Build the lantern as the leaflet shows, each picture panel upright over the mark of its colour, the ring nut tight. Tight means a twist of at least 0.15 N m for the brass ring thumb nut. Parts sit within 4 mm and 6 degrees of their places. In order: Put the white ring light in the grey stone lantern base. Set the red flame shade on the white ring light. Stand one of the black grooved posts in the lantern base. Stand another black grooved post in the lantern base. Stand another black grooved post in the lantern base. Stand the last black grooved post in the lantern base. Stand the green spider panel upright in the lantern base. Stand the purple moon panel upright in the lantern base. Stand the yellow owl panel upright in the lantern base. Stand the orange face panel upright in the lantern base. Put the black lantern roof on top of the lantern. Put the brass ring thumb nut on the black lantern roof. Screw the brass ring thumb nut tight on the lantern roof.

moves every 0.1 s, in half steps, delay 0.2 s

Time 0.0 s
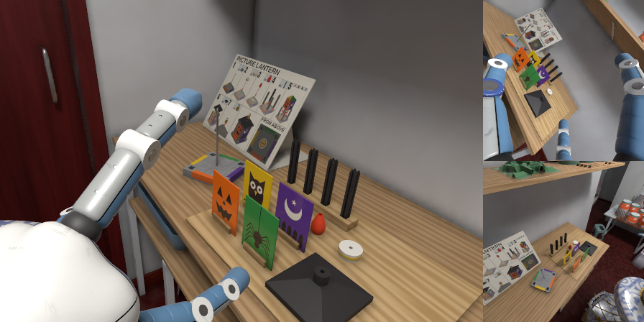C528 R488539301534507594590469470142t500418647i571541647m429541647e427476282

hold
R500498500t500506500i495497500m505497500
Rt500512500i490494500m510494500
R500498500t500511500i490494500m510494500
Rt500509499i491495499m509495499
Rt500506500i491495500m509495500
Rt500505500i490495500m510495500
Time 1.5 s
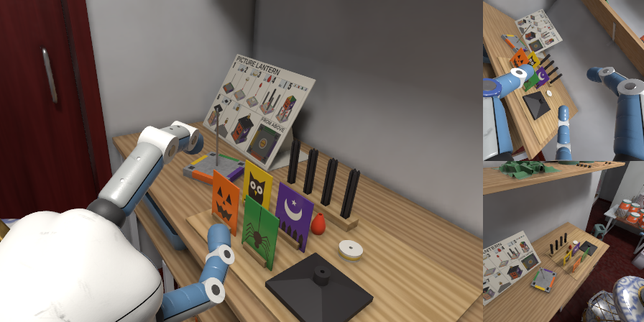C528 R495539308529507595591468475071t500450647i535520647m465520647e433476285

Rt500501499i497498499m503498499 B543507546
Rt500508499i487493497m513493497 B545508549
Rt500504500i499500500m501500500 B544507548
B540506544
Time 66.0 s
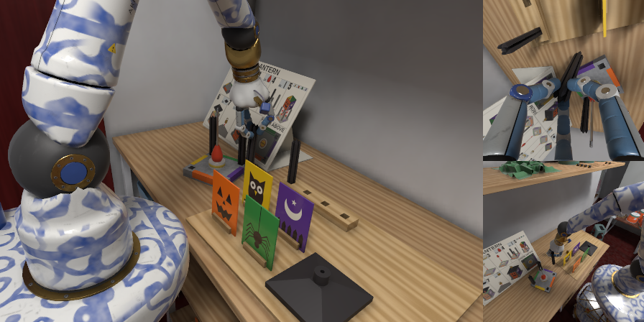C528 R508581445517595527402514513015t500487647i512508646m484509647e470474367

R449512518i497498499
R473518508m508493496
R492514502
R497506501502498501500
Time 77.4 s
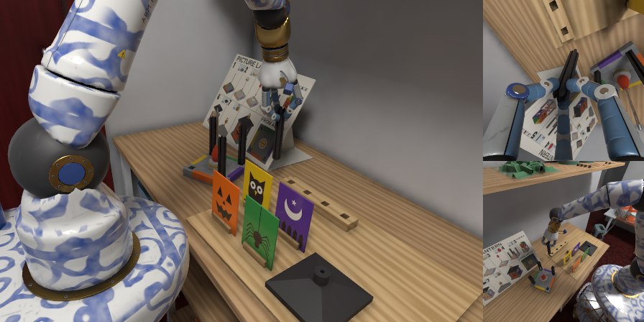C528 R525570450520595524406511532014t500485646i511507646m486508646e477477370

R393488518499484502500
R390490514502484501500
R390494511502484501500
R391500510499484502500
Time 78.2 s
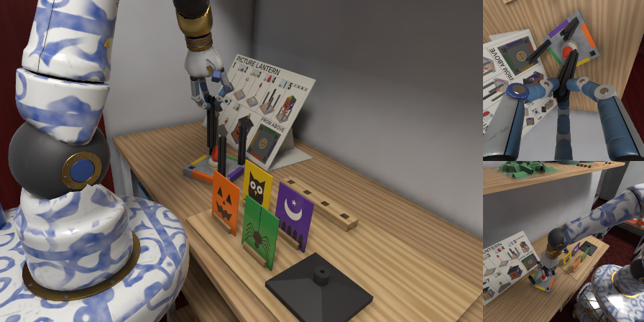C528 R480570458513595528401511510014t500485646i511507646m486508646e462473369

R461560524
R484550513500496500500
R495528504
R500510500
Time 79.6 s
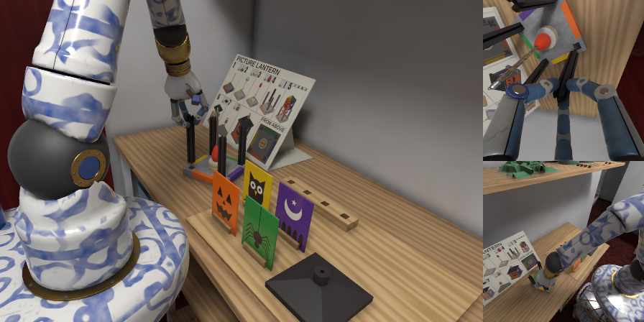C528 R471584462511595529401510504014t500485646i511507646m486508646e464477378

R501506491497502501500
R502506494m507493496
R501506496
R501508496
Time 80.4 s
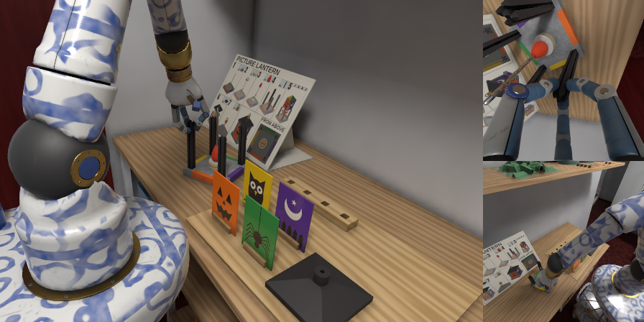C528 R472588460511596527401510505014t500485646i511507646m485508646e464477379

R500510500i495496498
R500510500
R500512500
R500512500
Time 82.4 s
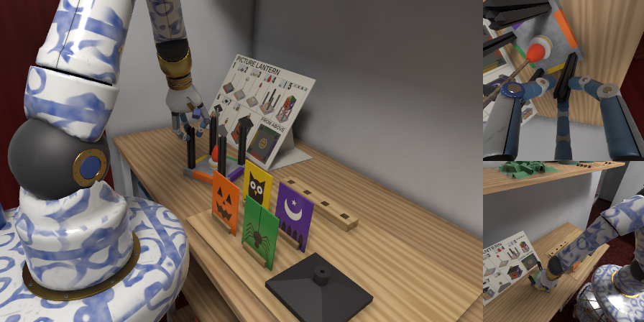C528 R472591460511596527401510505026t500478647i517510646m481510647e465478381

R501460498
R508446496m501500500
R520444489
R545448473502504501500
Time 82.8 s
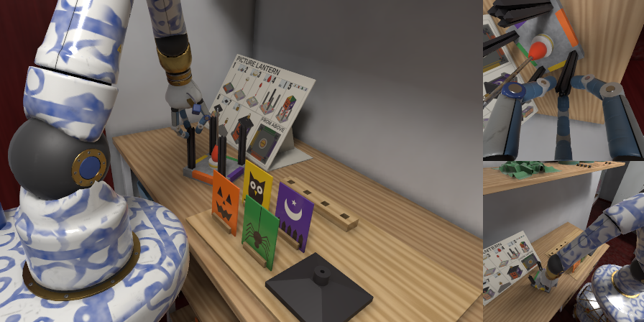C528 R472586460511596527401510505024t500480647i518510646m482510647e464476377

R570458456502508504500
R584472439505512503500
R587486431506514502500
R581496425506514499500
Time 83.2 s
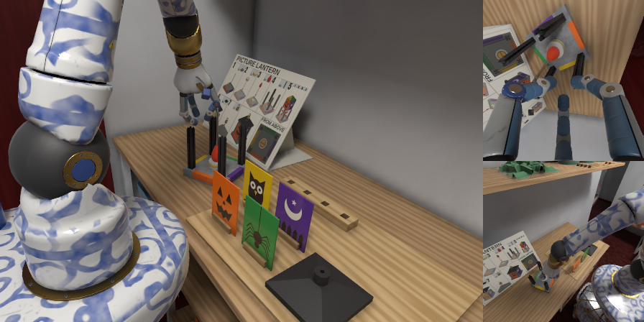C528 R483576453511595528401508509024t500480647i517510646m483510647e464472366

R577506420503514499500
R570512412501514498500
R563518410498514499500
R552522404493514500500
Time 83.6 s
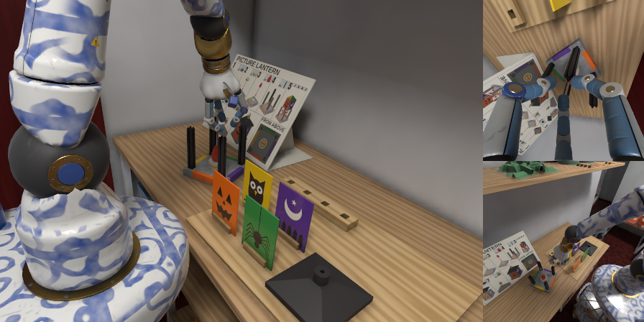C528 R501576435514594531402508520024t500480647i517510646m483510647e462469357

R544524401489514502500
R537524397484514506500
R528522396482514509500
R523520392475514515500
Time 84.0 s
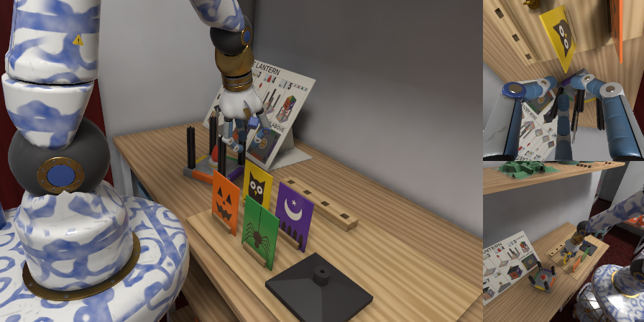C528 R510581417516595525404508528024t500480647i517510646m483510647e461469352

R519516392473514518500
R518514393474512521500
R513510400475510522500
R509506416483506515500
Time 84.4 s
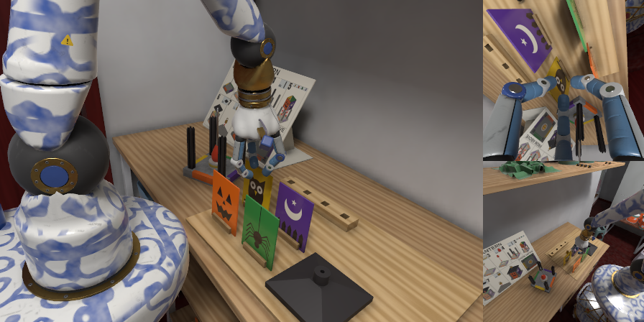C528 R515585394507599509407503536024t500480647i517510646m483510647e463469350

R508504440490504508500
R503500468
hold
R501500498
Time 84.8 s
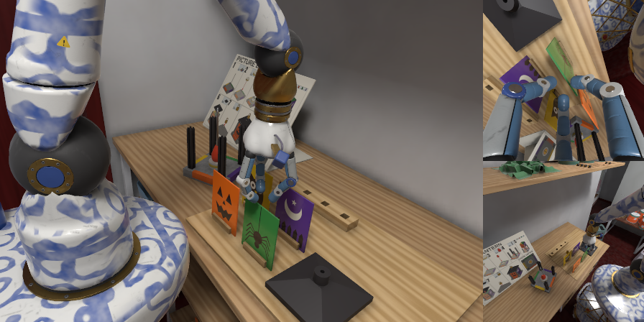C528 R516586378498600499409498540024t500480647i517510646m483510647e465469349

hold
R500502500
R499514502
R499530502500498500500
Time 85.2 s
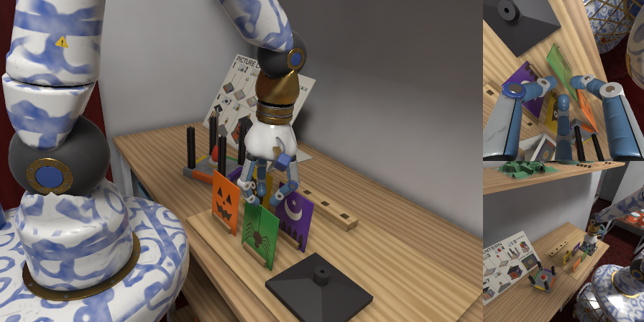C528 R516587378498600499409498541024t500480647i517510646m483510647e465469349

R502540501
R500540500t500503500i498499500m502498500
R498532499498500499500t500505500i496498500m504497500
R498522499t500505500m504497500
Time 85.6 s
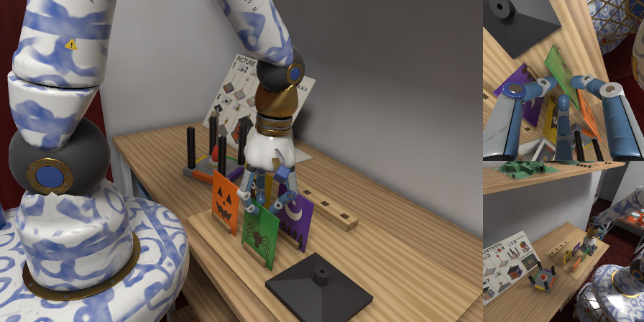C528 R516595378497600498408498540022t500482647i517509646m483509647e471471350

Rt500505500i496498500m505498500
Rt500505500i496498500m505498500
R500500500t500505500i496498500m505498500
Rt500505500i496498500m505497500
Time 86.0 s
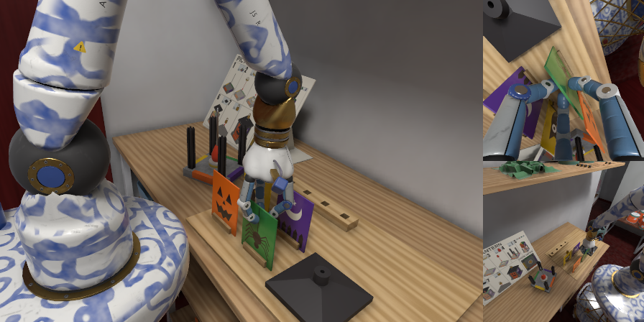C528 R516597378498600498408499540011t500488647i513507646m488507647e473472351

Rt500505500i496498500m505497500
Rt500501500i501500500m505497500
Rt500503498i496497497m504497497
Rt500509494i487492492m512493492
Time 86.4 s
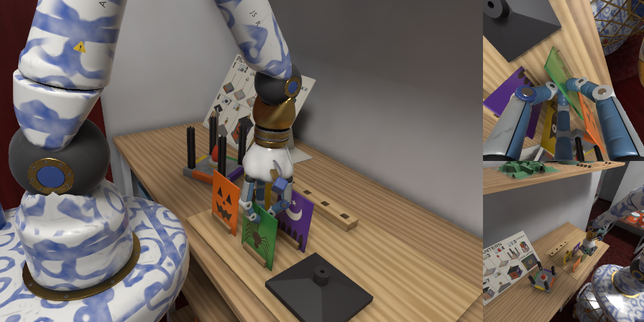C528 R516597378498600498408499540004t500492647i511506647m492504648e473472351

Rt500516491i480489487m519489486
Rt500517490i479488485m520489484
R500496500i480488486m520489485
R502480501t500515491
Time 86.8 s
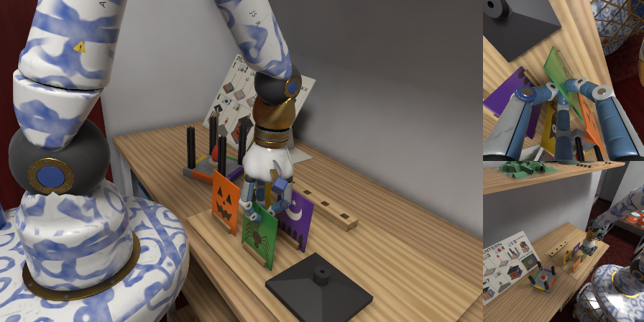C528 R516597378498600498408499540000t500494646i509505646m494503646e473472351

R502460504
R500442522500504500500
R496434541500510500500
R495440550500520500500
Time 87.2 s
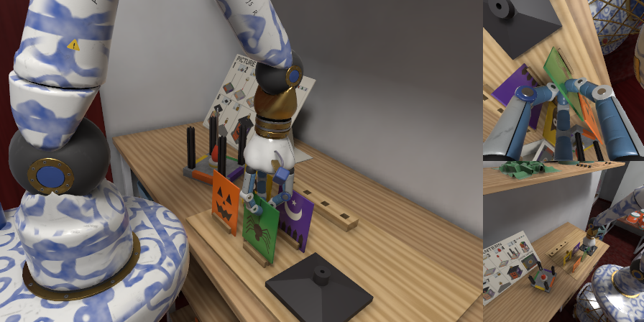C528 R516589379498600498409499541000t500494646i509505646m494503646e468470350

R494450547500530500500
R493458541500536500500
R493460539500540500500
R491462538500540500500
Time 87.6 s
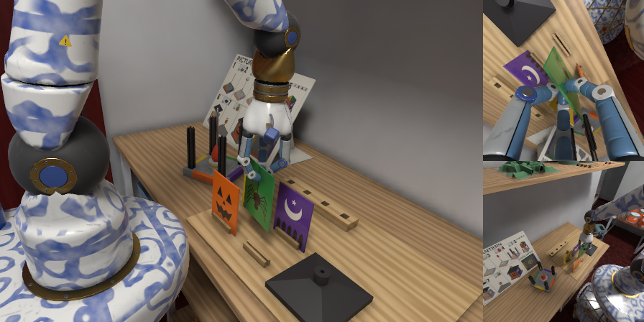C528 R515578389498600498418500558000t500494646i509505646m494503646e462469350

R492464536500538500500
R489464536500538500500
R489464536500538500500
R488464538500538500500
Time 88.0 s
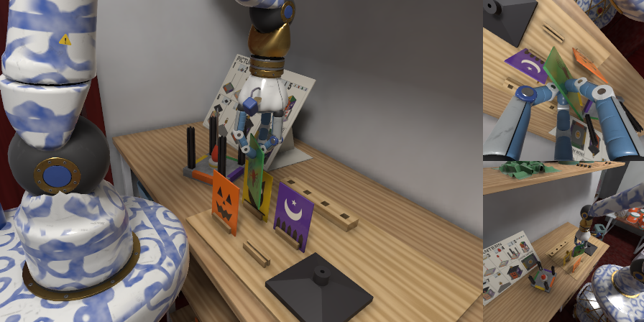C528 R513570397498600499438500578000t500494646i509505646m494503646e460468351

R488466538500538500500
R487466537500538500500
R487466537501540498500
R485466539501540498500
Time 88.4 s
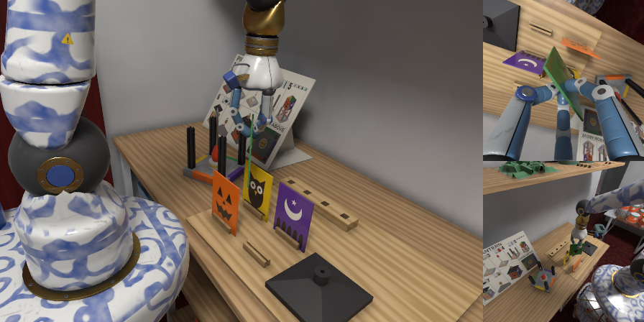C528 R510563405499600499462500592000t500494646i509505646m494503646e459468352

R485466539501538498500
R485466539501538498500
R484468537503538499500
R483470539503538499500
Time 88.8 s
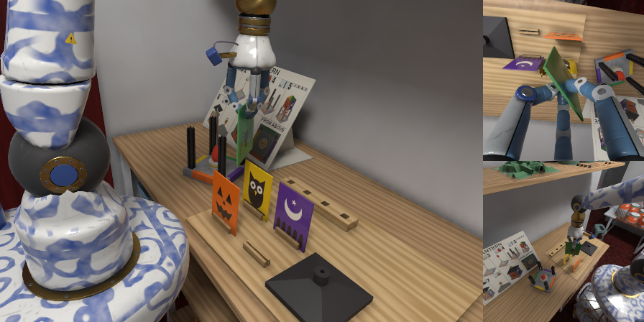C528 R507556413500600500489500599000t500494646i509505646m495503646e458468353

R483472542503538499500
R483474542503538499500
R483474542503538499500
R483476542506538499500
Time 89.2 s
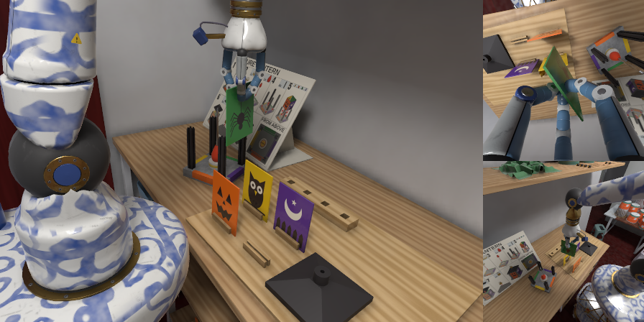C528 R504550421501600502517498598000t500494646i509505646m495503646e459469355

R482478544506538499500
R484480545507538500500
R484482547508538498500
R485486546508538498500
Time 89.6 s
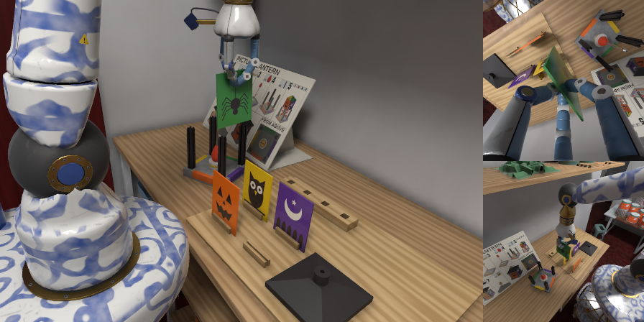C528 R500545432502600505547494588000t500494646i509505646m494503646e460469357

R485488546510538500500
R488492550510538500500
R489492551512536501500
R490496549512536501500
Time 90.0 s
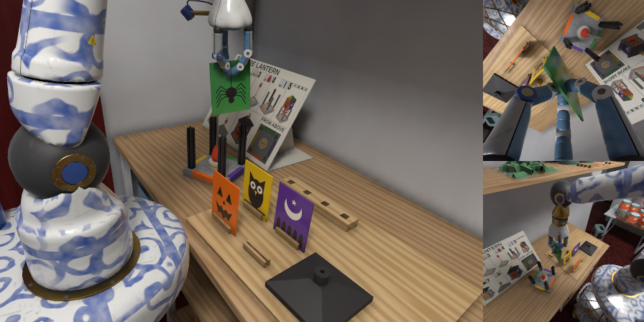C528 R497542441505599510566489574000t500494646i509505646m495503646e462470361

R491500548511538502500
R493502549511538502500
R496506551512536504500
R496508551508536506500
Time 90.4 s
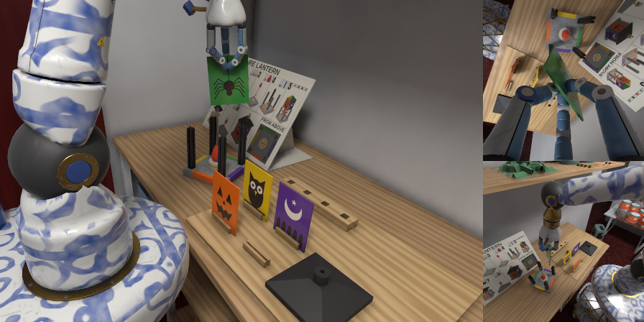C528 R496542451507599515584486552000t500494646i509505646m494503646e464472365

R498510552505538506500
R499514550500538507500
R501516547496536509500
R503520546490534510500
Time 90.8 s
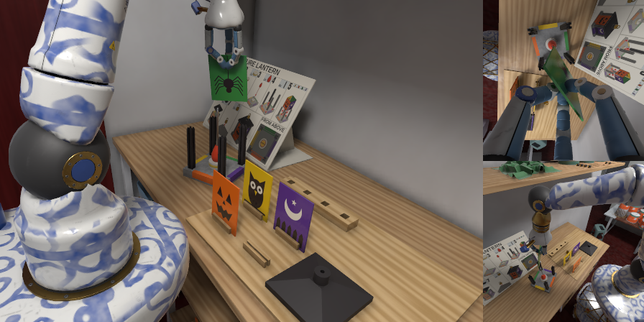C528 R495544462507598517595489528000t500494646i509505646m495503646e467476374

R504524547486532510500
R506532548484528509500
R505542545483524507500
R506548531488516506500
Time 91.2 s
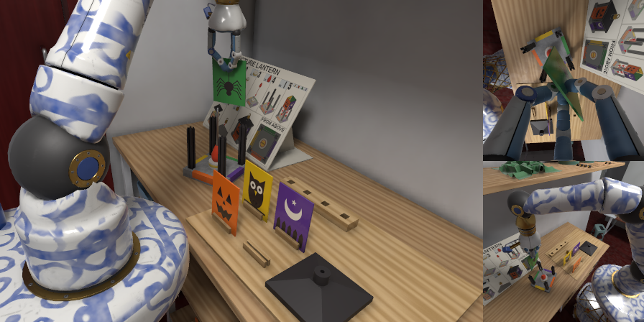C528 R496549471502600506600498505000t500494646i509505646m495503646e472485389

R501546516
R501528503
R500510500501500498500
hold
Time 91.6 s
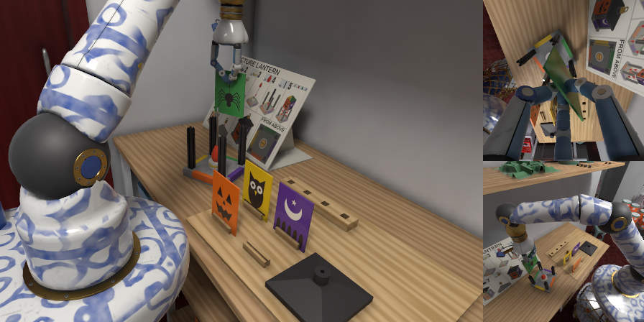C528 R496558476499600501600501498000t500494646i509505646m495503646e475493397

hold
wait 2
R500502500
R498506499
R498510496503500499500
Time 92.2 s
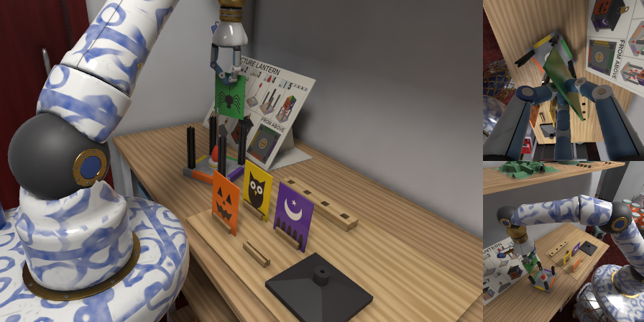C528 R496559476500600501600500498000t500494646i509505646m495503646e474492397

R498510496
R498510496
R498512499
R500512500
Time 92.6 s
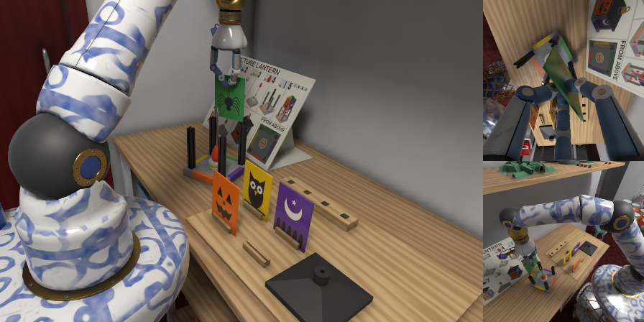C528 R496561475500600502600500498000t500494646i509505646m495503646e474491396

R500512500
R500512500
R500510500
R500510500
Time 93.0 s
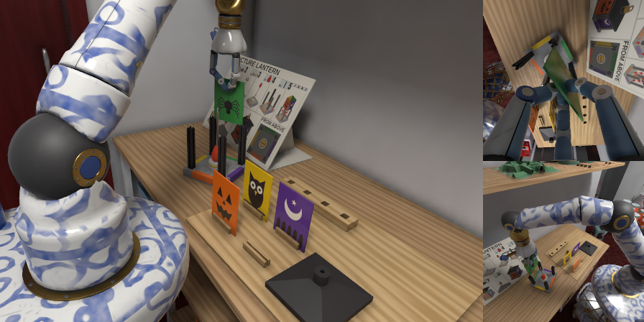C528 R496563475500600502600500498000t500494646i509505646m495503646e474492396

R500510500
R500508500
hold
hold
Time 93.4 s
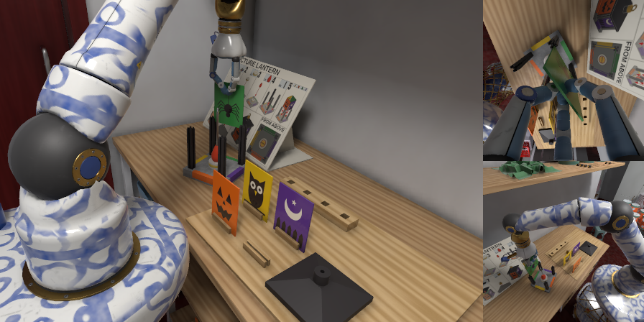C528 R496565475500600502600500498000t500494646i509505646m495503646e475492396

R498500499
hold
hold
R500518500
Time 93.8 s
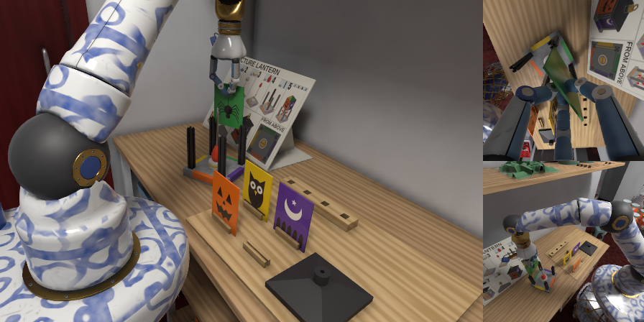C528 R496566475500600502600500498000t500494646i509505646m495503646e475492396

R500536500
R500550500
R500552500
R501554498503500499500
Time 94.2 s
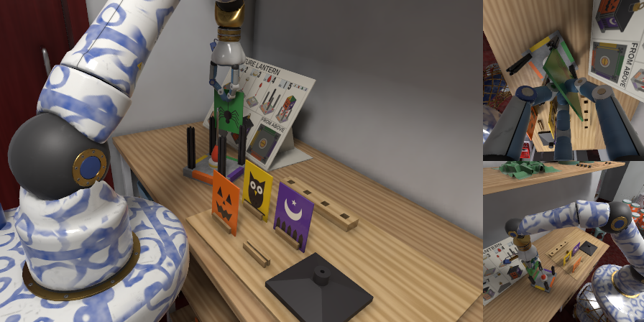C528 R496572475500600502600500498000t500494646i509505646m494503646e475493397

R501554498
R500554500
R500554500
R500546500
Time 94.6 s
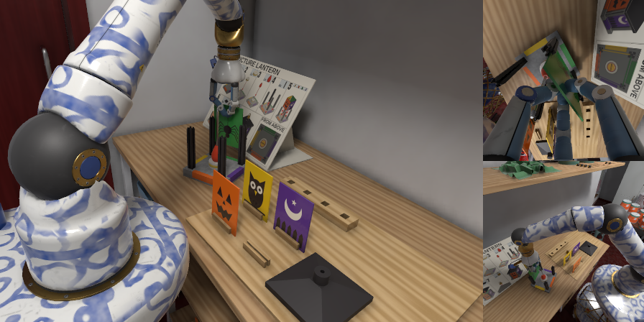C528 R496584475500600503600500498000t500494646i509505646m494503646e476495399

R500534500
R500524500
R501518498
R501508498
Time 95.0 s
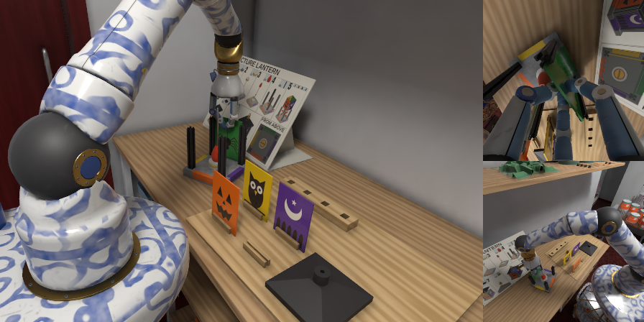C528 R496592475500600503600500498000t500494646i509505646m494503646e477498401

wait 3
Rt500512493i485491490m515492489
R500498500t500504498i495497497m505497497
Rt500499500i501500500m499500500
R500498500t500499500i501500500m499500500
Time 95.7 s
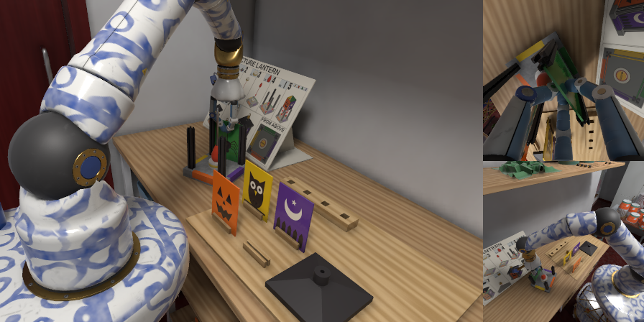C528 R496593475500600503600500498000t500493646i509505646m494503646e477498401

Rt500498500i501500500m499501500
Rt500498499i501501499m499501499
Rt500494500i504503500m494504500
Rt500490500i508505500m492505500
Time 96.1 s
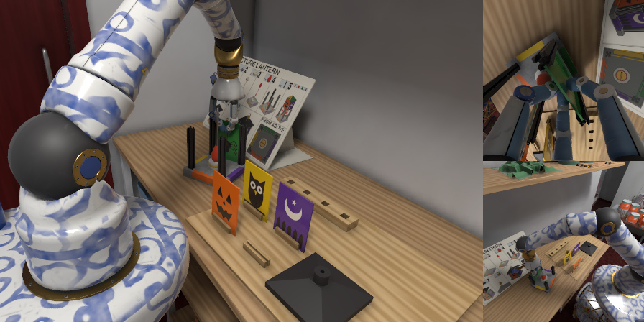C528 R496593475500600503600500498005t500491646i512506646m492504646e477498401

Rt500492501i506504501
Ri502501501
R500492500t500498500m497502500
R500474500
